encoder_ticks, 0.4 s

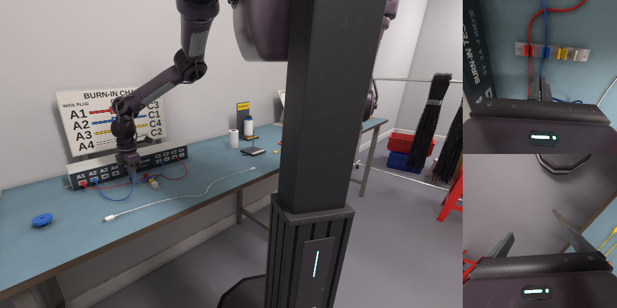R joints -6 -5 36 99 -3 -91 -9, 348 -423 895, 0 0 -100, 42 91 0, 110. L joints 53 1 110 67 58 -27 -37, 327 501 808, 0 -1 -100, -87 -49 0, 2. Torso joints 915. Base. Camera -533 278 1230, 91 -18 -37, -20 -98 -1
1978,1994,2463,3176,2009,1008,1950,110,2655,2059,3302,2809,2706,1745,1621,2,915,0,0,2048

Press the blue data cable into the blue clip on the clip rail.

1978,1994,2462,3176,2009,1008,1951,110,2637,2066,3315,2777,2678,1749,1644,0,915,0,0,2048
